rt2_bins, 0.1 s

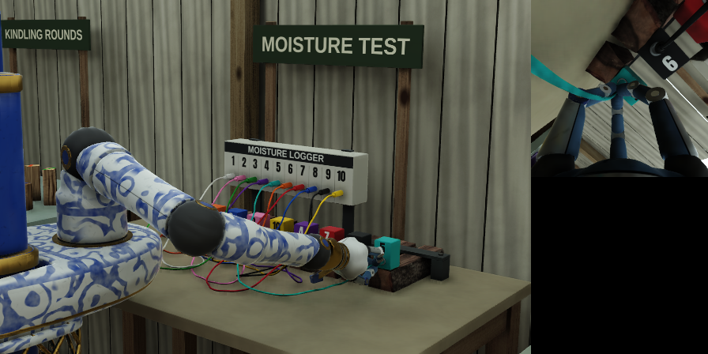R 578 -339 855, 95 3 -30, 29 20 94, 2, tips 0 -13 147, 7 -1 142, -6 -1 142. Base. Camera -896 -1265 1364, 75 64 -18, 65 -76 1

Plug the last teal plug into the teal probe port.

0 122 125 130 128 133 128 160 128 120 128 136 133 129 120 133 129 128 128 128
